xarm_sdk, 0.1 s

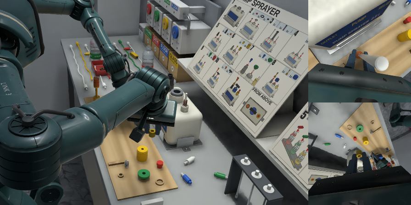R 399 -266 188, 24 44 -87, -88 47 0, 16. L 459 9 35, 34 -36 -87, -74 -68 -1, 21. Base. Camera 119 -933 689, 33 80 -50, 94 -35 7
right.set_servo_cartesian([398.8, -266.3, 188.2, -179.7, 29.7, -117.8])
right.set_gripper_position(124)
left.set_servo_cartesian([458.9, 9.1, 34.8, -179.4, -29.5, -47.8])
left.set_gripper_position(166)
base.move(0.0, 0.0, 0.0)

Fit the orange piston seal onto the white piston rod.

right.set_gripper_position(89)
left.set_servo_cartesian([458.9, 9.1, 28.8, -179.4, -29.5, -47.8])
left.set_gripper_position(127)
